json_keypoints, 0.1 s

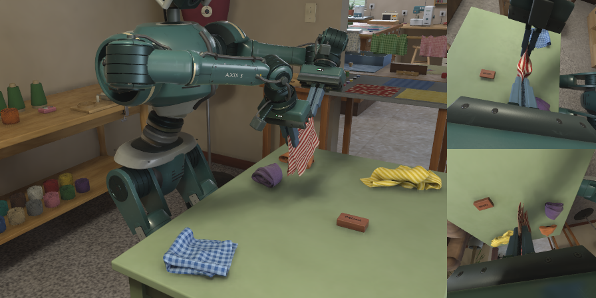R 442 -72 1011, 1 49 -87, -100 1 -1, 4. L 444 30 1062, 0 -63 -77, -100 0 0, 4. Base. Camera 849 -977 1362, -52 78 -35, 83 55 -2
{"right": {"points": [440.2, -129.9, 1116.0, 453.8, -71.7, 1011.2, 429.3, -71.5, 1011.0]}, "left": {"points": [443.7, 105.7, 1154.7, 431.8, 29.5, 1062.0, 455.3, 29.5, 1061.9]}, "base": [0.0, 0.0, 0.000]}

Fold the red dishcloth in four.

{"right": {"points": [435.7, -108.6, 1120.9, 449.1, -65.6, 1009.0, 425.0, -65.4, 1008.8]}, "left": {"points": [436.8, 126.0, 1126.1, 426.6, 41.2, 1041.2, 446.6, 41.3, 1041.1]}, "base": [0.0, -0.2, 0.000]}
